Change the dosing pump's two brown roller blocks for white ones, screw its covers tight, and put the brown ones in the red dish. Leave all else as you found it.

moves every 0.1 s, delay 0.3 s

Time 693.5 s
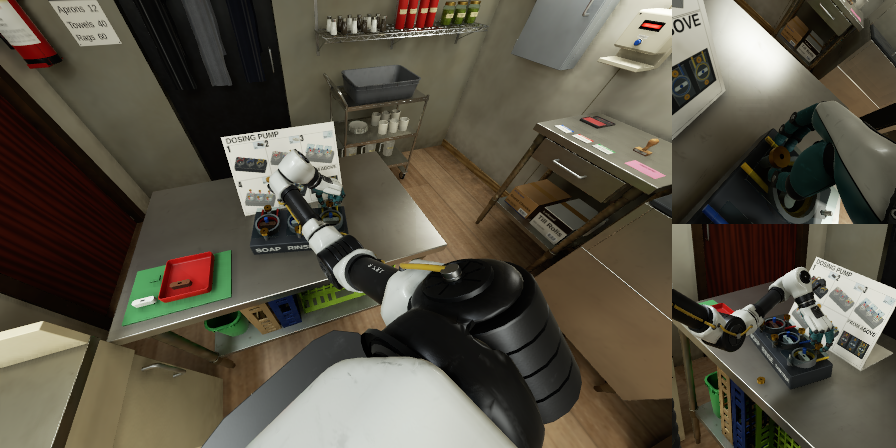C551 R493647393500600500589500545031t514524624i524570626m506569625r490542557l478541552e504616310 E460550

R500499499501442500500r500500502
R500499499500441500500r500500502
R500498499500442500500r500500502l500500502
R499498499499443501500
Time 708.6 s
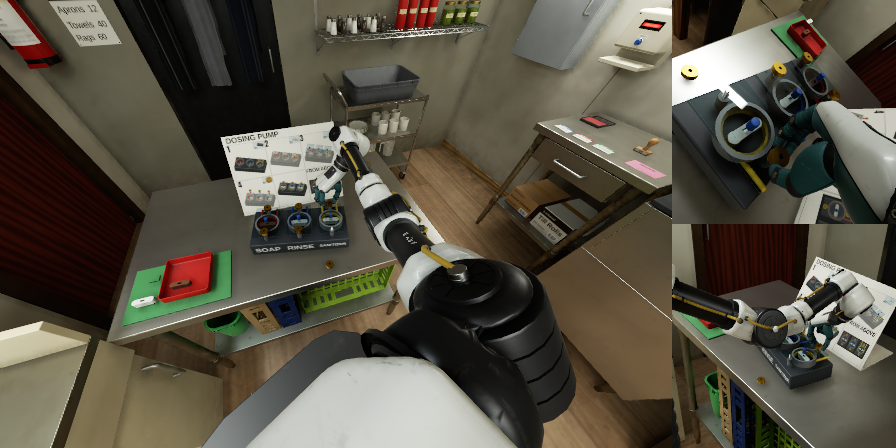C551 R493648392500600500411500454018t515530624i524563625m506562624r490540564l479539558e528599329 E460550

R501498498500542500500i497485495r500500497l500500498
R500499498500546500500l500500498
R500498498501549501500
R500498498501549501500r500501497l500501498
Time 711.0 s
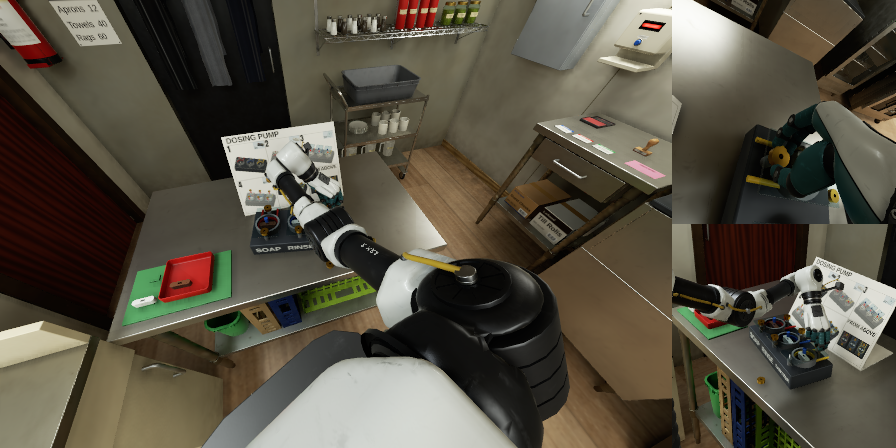C551 R493648393500600501599500486017t513530624i525562625m505561624r490543556l478542551e496600320 E460550

R499498499500498500500t499499500i500501500m500501500
R499498499500484500500t499497500i501503500m500503500
R500498499500467500500t500495500i500504500m500505500
R500499498500455500500t501494500i500507500m500507500r500499502l500500502
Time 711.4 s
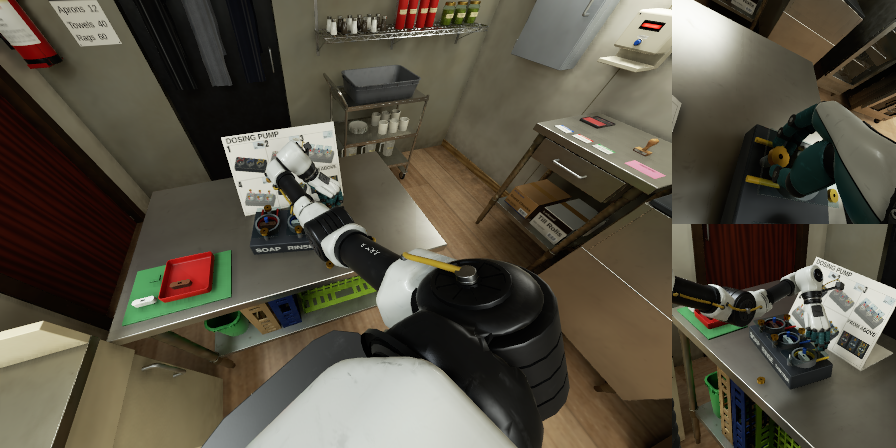C551 R493648393500600500599500486018t514529624i524563625m505562624r490543556l478542551e496600320 E460550

R500499498500448500500t501496500i499505500m501507500r500498506l501498505
R500499498500443499500t501499500m501504500r500498504l500499503
R501498498501442499500t501500500r500498507l501498505
R501498498501442500500l500499504
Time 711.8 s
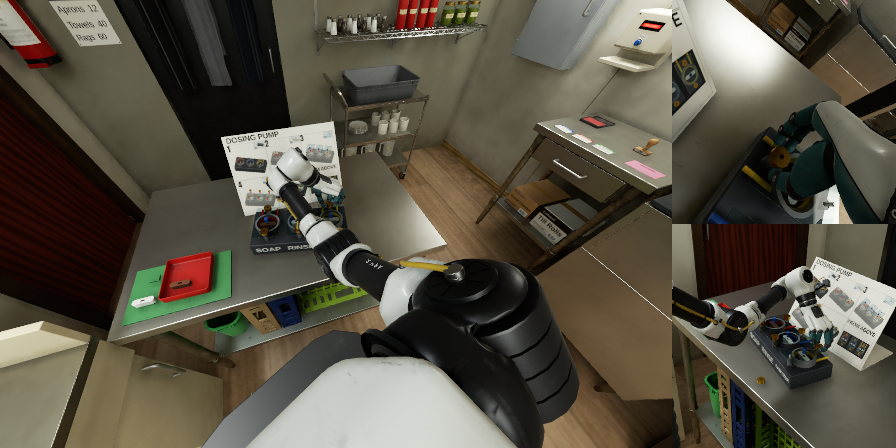C551 R493648393500600500594500534030t514524624i525569625m505568625r490543557l478542552e501611313 E460550

R501498499500441500500r500499505
R500498499500441500500
R499499499500441500500l501500501
R499499498500442501500
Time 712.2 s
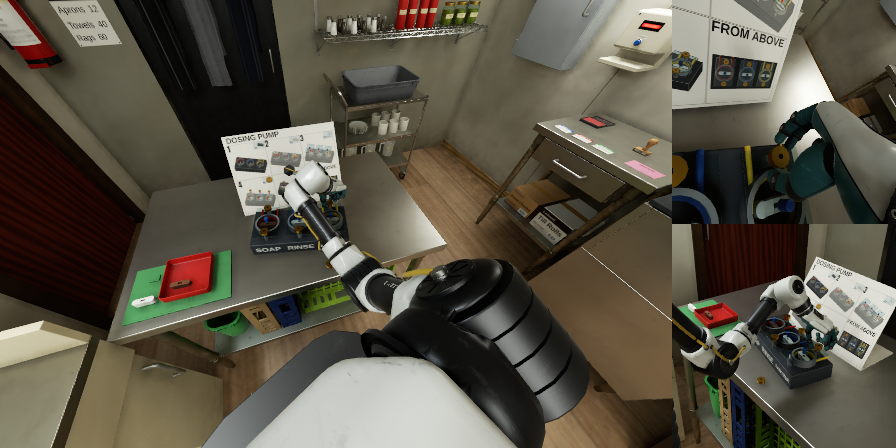C551 R493648393500600500539500592033t514523624i524570625m506571625r490540564l478539558e516624303 E460550

R500498499499443501500
R500498499499445501500
R500497499499448501500
R499498499499451501500
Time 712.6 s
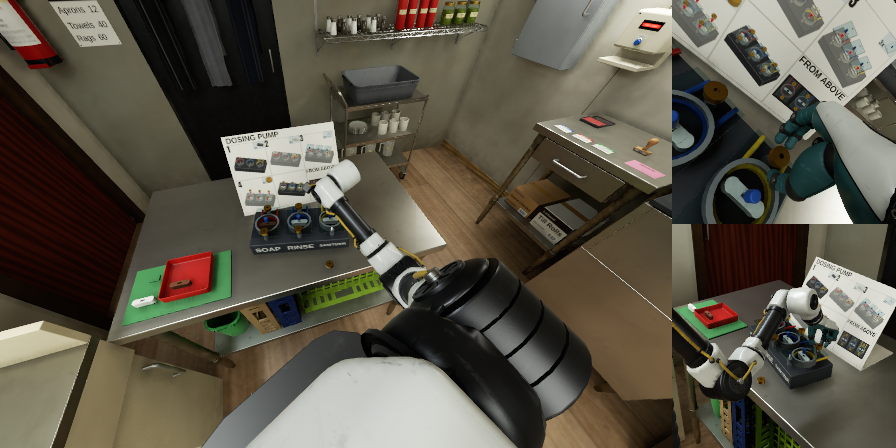C551 R493648393501600501458500591033t515523624i524570625m506571625r490540566l479539559e539624304 E460550

R500497500499451501500
R500498500499451501500
R500497500499452500500
R499498499499455500500
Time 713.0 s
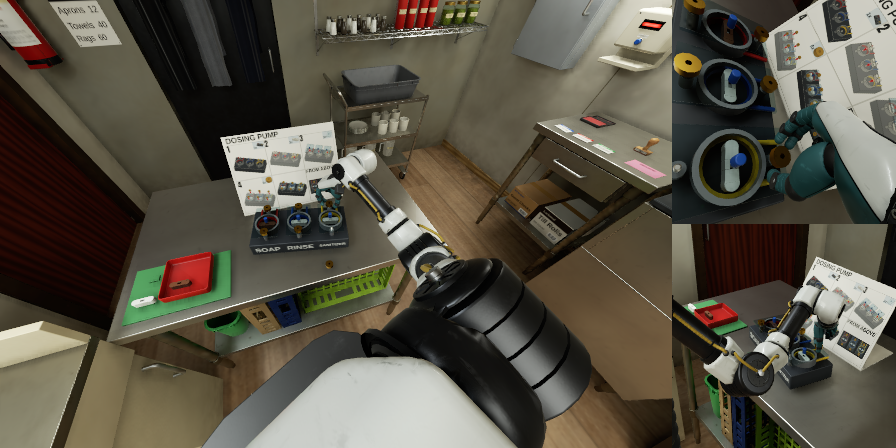C551 R492648392501600501408501539033t515523624i524570625m506571625r490540566l479539559e549615313 E460550

R499497499500457500500
R499497497500468500500
R499496497500484500500
hold
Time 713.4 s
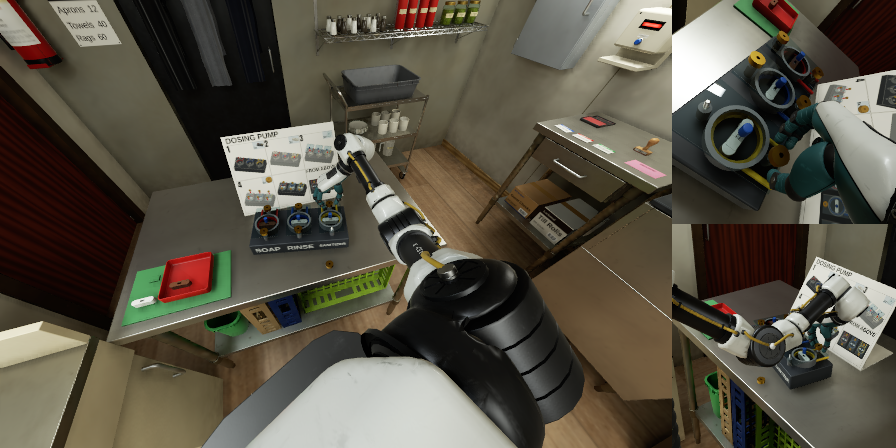C551 R493648393501600501404501474033t515523624i524570625m506571625r490540566l479539559e537605324 E460550

hold
R501498498i500499500
Rt500510500i500490500m500489500
Rt501507499i499497499m500498499r500500499
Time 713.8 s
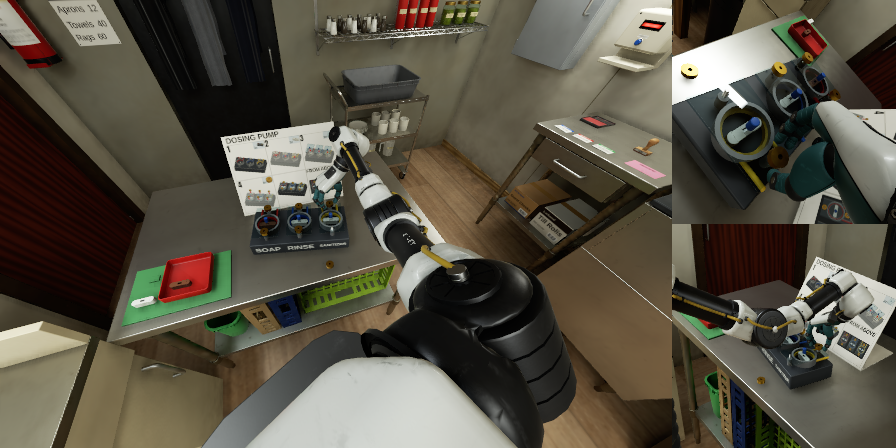C551 R493648392500600501412500453033t515523624i524570625m506571625r490540566l479539559e528599329 E460550

Rt500504500i500495500m500497500r500501500
Rt500498500i500499500m500496500
Ri500501500m500497501
Ri500502500m500496500
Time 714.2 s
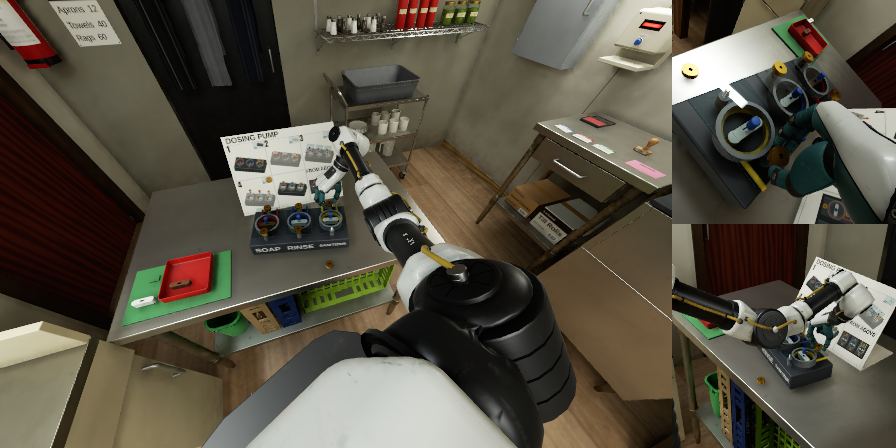C551 R493648393500600501411501454023t515528624i524565625m506566624r490540566l479539559e528599329 E460550

Rt501506499i499497499
Rt501514497i499492499m500495498r500500497l500500498
hold
Rt501513497m499494498r500500497l501500497
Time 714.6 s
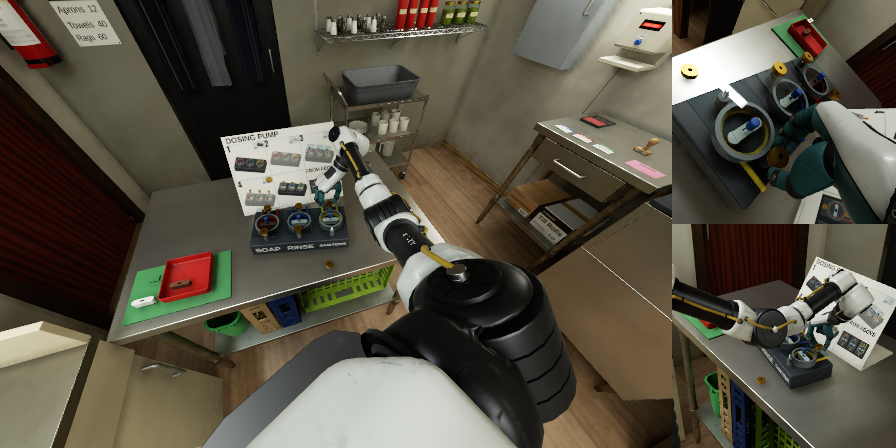C551 R493648393500600501411501454024t515526624i524566625m506563625r490541566l479539559e528599329 E460550

R500498498500511500500t502515495i499492497m499493497r500500497
R500498499500527500500t502518495i499491497m499492497r500500497l501500498
R501498498500538500500t502521493i499489496m500491496r500500497l500500498
R501498498501544501500t503522492i498489496r500500497l500500498
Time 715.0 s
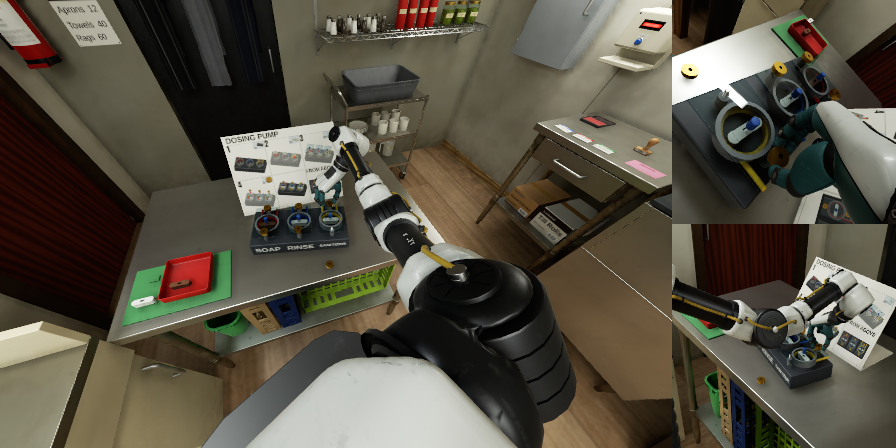C551 R493648393500600501411501455019t515528624i523563625m506563625r490541563l479539557e528599329 E460550

R500498498501547501500t503525491i498487496m500489495l500500498
R500498498500548501500t504525491m499488495r500501497l500501498
R499498498500548500500i498486495l500501498
R499498498500549500500
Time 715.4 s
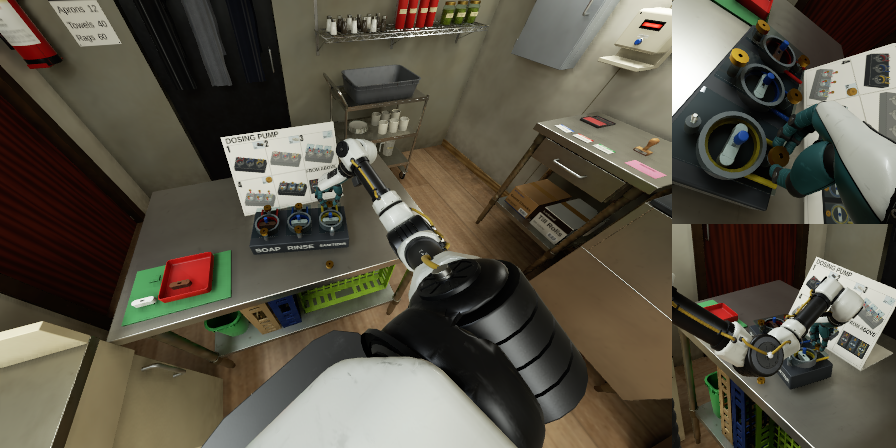C551 R493648393501600501400501508018t514530624i524563625m506563625r490540560l479540554e543608321 E460550

R499498498501552500500
R499498498501555500500r499501499l500501499
R499498499501557500500
R499498499500559499500
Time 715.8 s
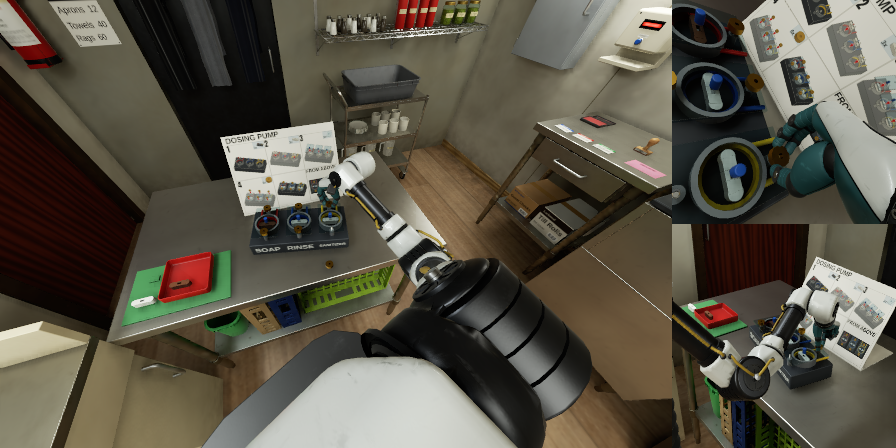C551 R493648392500600500429500570017t514530624i524562625m506562625r491541557l479541552e549617310 E460550

R499498499500559499500
R499498499500559499500
R499498499500559499500
R499498499499559499500
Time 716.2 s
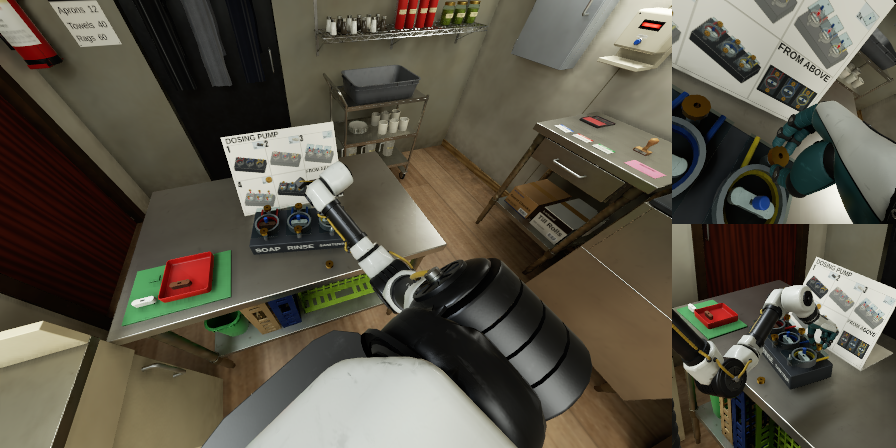C551 R493648393499600500502500600017t514530624i524562625m506562625r490542556l478542551e533626302 E460550

R499498499499559499500t506525490i497487495m500490495r500501499
R499498499499559499500
R499497499500554499500
R499497499500548499500
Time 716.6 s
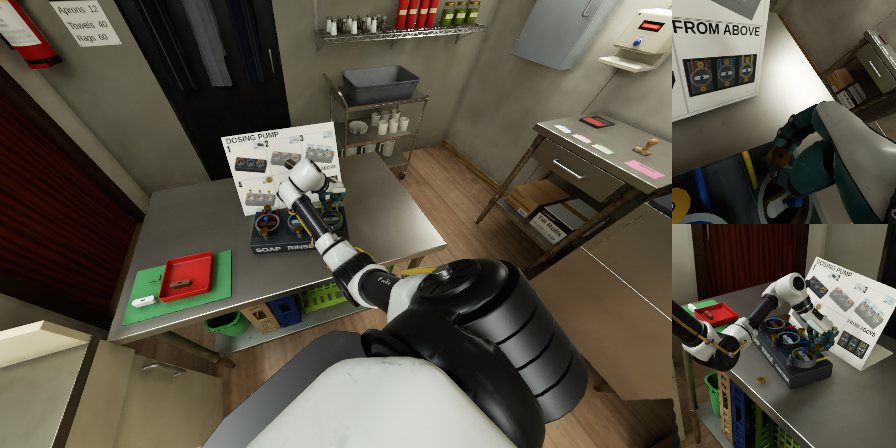C551 R493648393499600501575501566017t514529624i524562625m506562625r490542556l478542551e511622305 E460550

R499497499499539499500
R500497499499523500500
hold
hold
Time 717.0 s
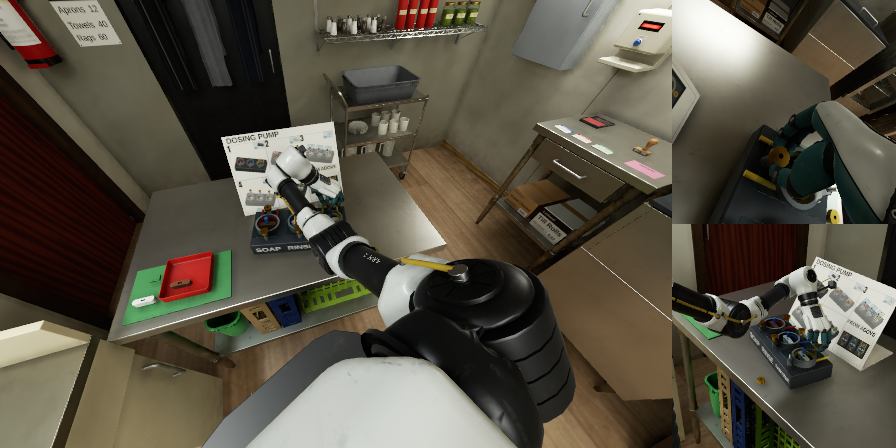C551 R493648393500600501600500499017t514529623i523562625m506562624r490543556l478542551e498607316 E460550

Rt504523492i498487495m500491496
R500497499499497499500t502510497i499494498m500496498
R500497499500482499500t500499500i500501500m500501500
R500497499500466500500t500498500i500503500m500503500
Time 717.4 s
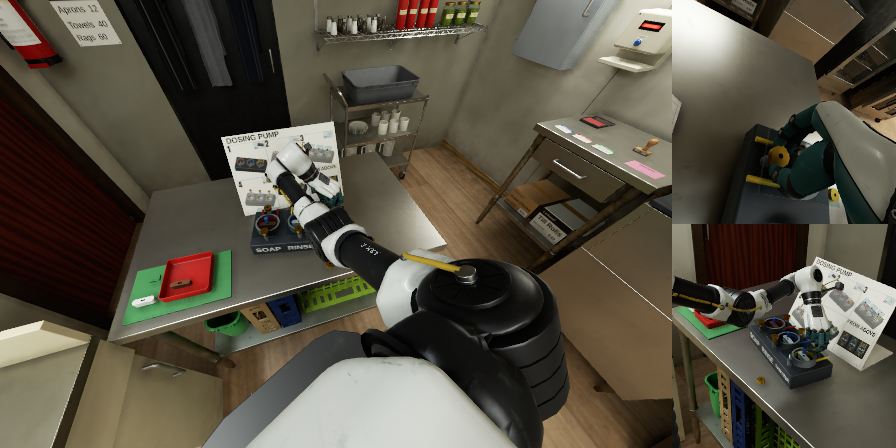C551 R493648393500600501599500486018t515529623i523562625m506562624r490543556l478542551e496600320 E460550

R500498499500456500500t500496500i500504500m500504500
R499498498499451499500t500496500i500506500m500506500r500498502l500499502
R499498497500448499500t500496501m500507501r500498506l500499503
R500498498500448500500t501498501m500504501r500500505l501497504
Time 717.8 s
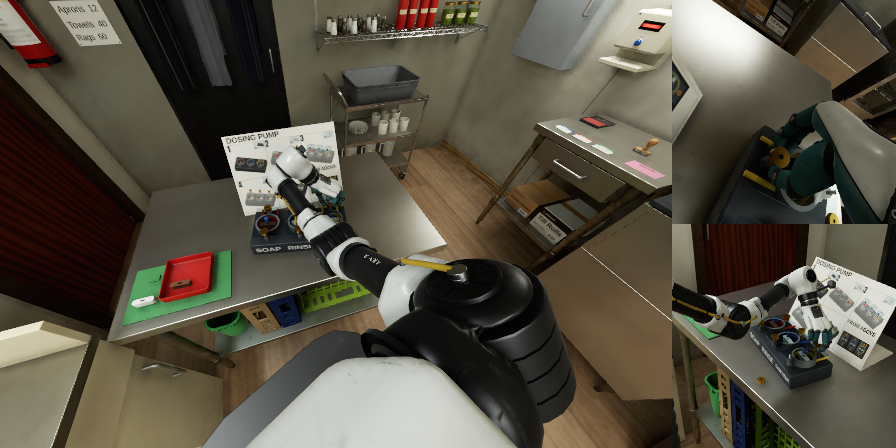C551 R493648393500600501599500517022t515527624i523565625m506564624r490543556l478542551e499607316 E460550

R500498498500448500500r500499503l501499505
R500498499500448500500r500500502l500500503
R500499499501448500500r500500502l500500503
R500499499501449500500r500500502
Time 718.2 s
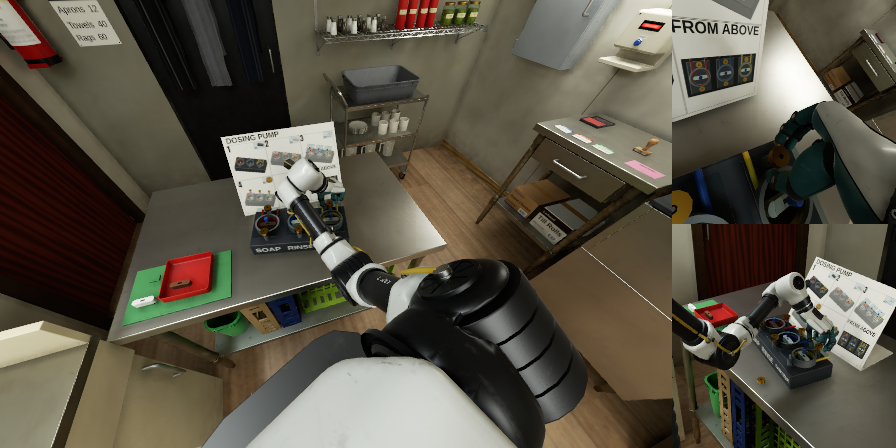C551 R493648393500600500562500578032t515523624i523570625m506571625r490541561l479539555e510621305 E460550

R500498498500461500500r500500502l500500502
R500497498500481500500r500500502
R499498499500495501500r500500502l501500501
hold
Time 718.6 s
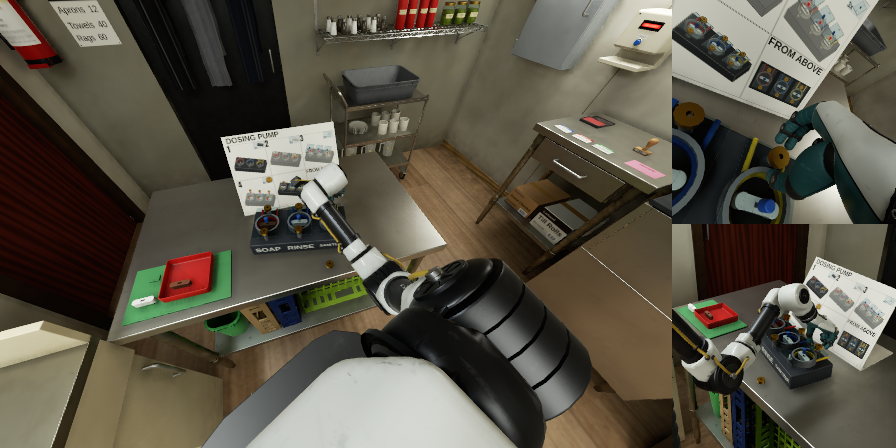C551 R493648393501600501494499600032t515523625i523570625m506570625r490541563l478539558e529626302 E460550

Rr500499501
hold
hold
hold
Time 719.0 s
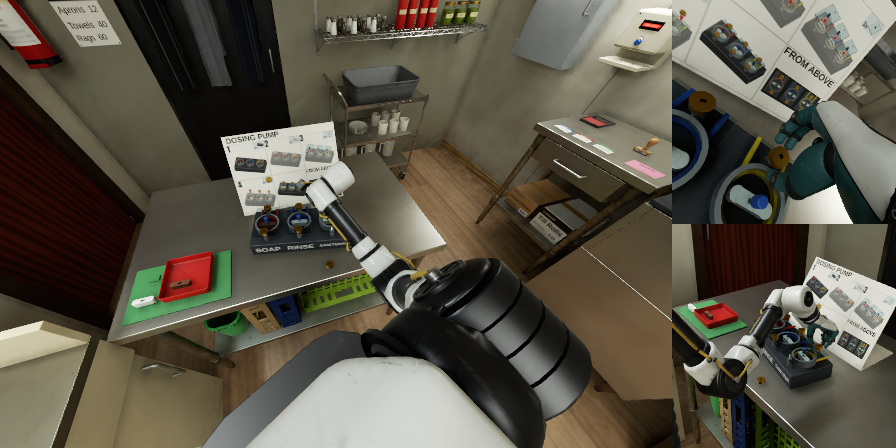C551 R493647393500600501485499599032t515523625i523570625m506570625r490541565l479539559e534626302 E460550

R500499499
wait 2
Rt500502500m500499500
Rt500506500i500490500m500490500
hold
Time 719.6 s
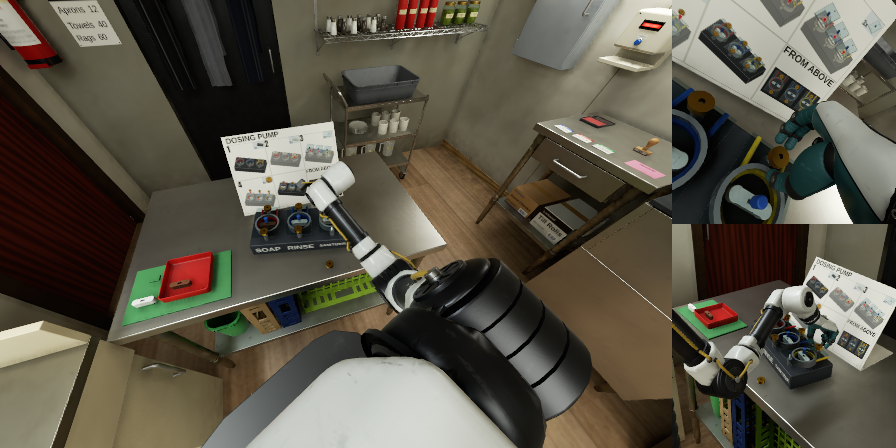C551 R493648393500600501485499599032t515523625i523570625m506570625r490540566l479539559e534626302 E460550

Rt500505500i500496500m500495500
Rt500501500
Rt501512497i499495499m500495498r500500499l500500499
Rt502522493i499489497m500490496r500500497l500500497
Rt503528489i498485495m499486494
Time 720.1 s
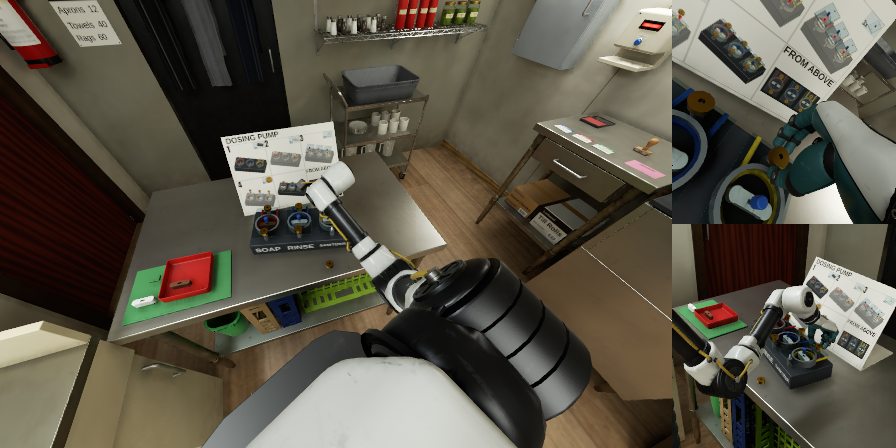C551 R493648393500600501485499599021t515527625i524564625m506563626r490540566l479539559e534626302 E460550

Rr500500497
R499498500500512500500t503527490i498485495m499486494r500500497l501501498
R499498500500531500500m500487494l501501498
R499498500500545500500r500500497l501501498
R499498499500550500500t503528489m500489495r500501497l500500498
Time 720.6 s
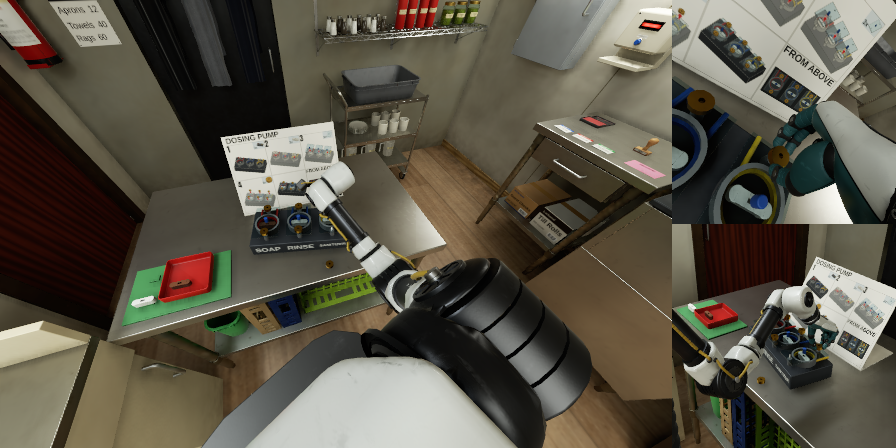C551 R493648393500600501485499599017t515530624i524563625m505561625r490540563l479539557e534626302 E460550

R499498499500550500500
R499498499500550499500t505528489i497486495r500501498l500500498
R499498500500550499500
R499498500500550500500
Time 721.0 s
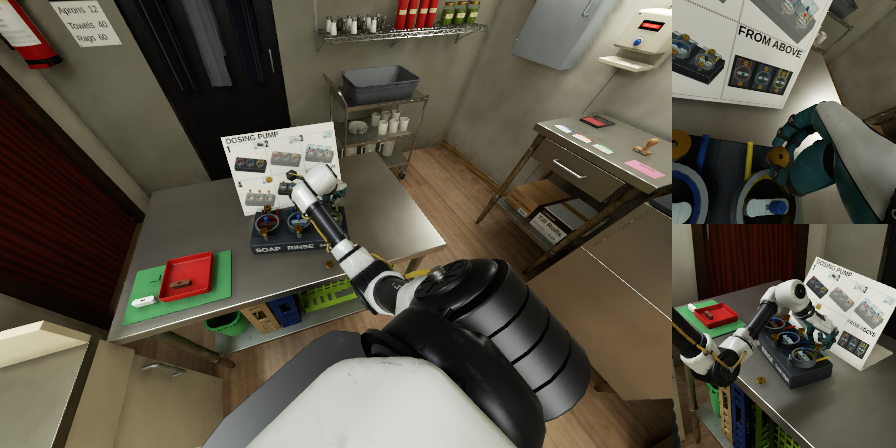C551 R493648393499600500538500593017t514530624i525562625m506560625r490540559l479540554e519625302 E460550

R500498499500550500500t507528489m500488494r499501499l500501499
R500498499500550500500
R500497499500538499500
R500497499500519499500t509528489m500486494r500501499l500501499
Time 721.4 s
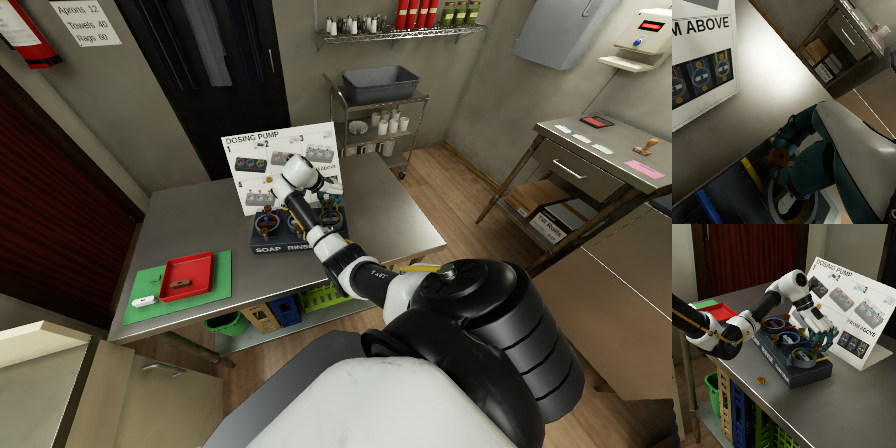C551 R493648393500600500589500546016t512530624i524562625m505561625r490541558l479540552e504616310 E460550

hold
hold
R500498499500509501500t511527490r500501499
R500498499500518501500
